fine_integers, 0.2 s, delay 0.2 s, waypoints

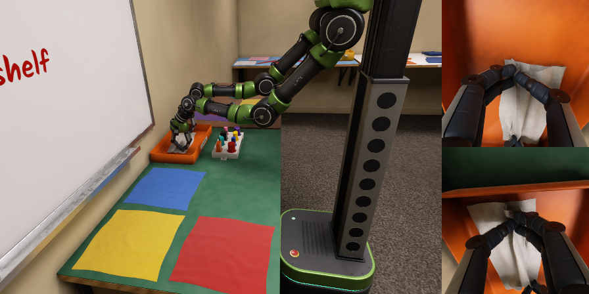R 750 -107 27, 0 0 -100, -100 -4 0, 0, tips 0 -6 146, 12 6 147, -12 5 147. L 718 85 25, 0 0 -100, 100 8 0, 0, tips 0 8 143, 12 -7 145, -12 -8 145. Base. Camera 251 1170 614, 22 -86 -46, -97 -22 -6
75037,-10734,2731,22627,-21767,-50,0,0,-608,14618,1151,571,14680,-1151,513,14724,71751,8544,2508,21348,23039,0,0,0,773,14325,1152,-749,14499,-1151,-776,14509,0,0,0

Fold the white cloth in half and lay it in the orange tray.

75056,-10738,2732,22625,-21768,-39,12,0,292,14233,1152,11,14466,-1152,-192,14436,71758,8529,2419,21347,23036,4,0,0,559,14239,1151,-668,14473,-1152,-625,14468,-4,11,0
